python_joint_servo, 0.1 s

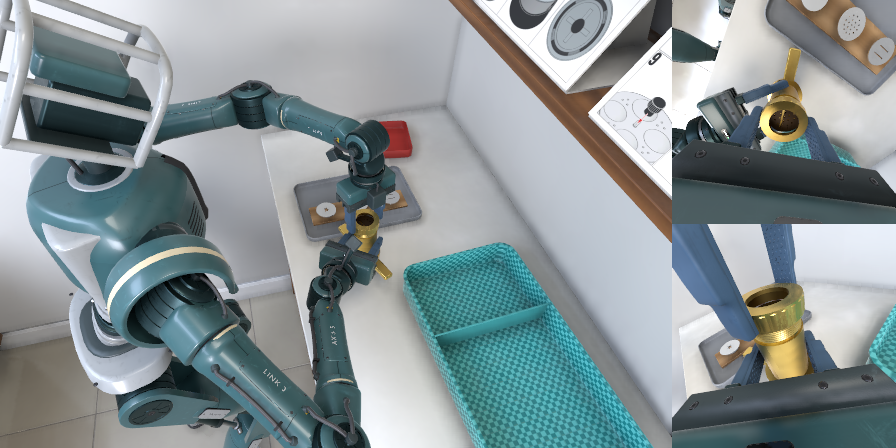R joints 43 67 -76 132 -20 -32 -97, 454 -132 92, 80 54 -26, 56 -83 1, 53. L joints 92 -12 -79 63 -94 100 167, 449 -134 159, 1 0 -100, 100 4 1, 59. Torso joints 368. Base. Camera 65 -679 902, 33 57 -75, 86 -52 -2
right.servo_j([0.759, 1.161, -1.322, 2.303, -0.340, -0.550, -1.692])
right.gripper.move(0.053)
left.servo_j([1.602, -0.209, -1.386, 1.093, -1.633, 1.743, 2.907])
left.gripper.move(0.059)
torso.move(0.368)
base.move(0.000, 0.000, 0.000)

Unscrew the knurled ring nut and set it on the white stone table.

right.servo_j([0.756, 1.163, -1.319, 2.308, -0.346, -0.552, -1.689])
right.gripper.move(0.044)
left.servo_j([1.621, -0.200, -1.373, 1.098, -1.621, 1.760, 2.905])
left.gripper.move(0.049)
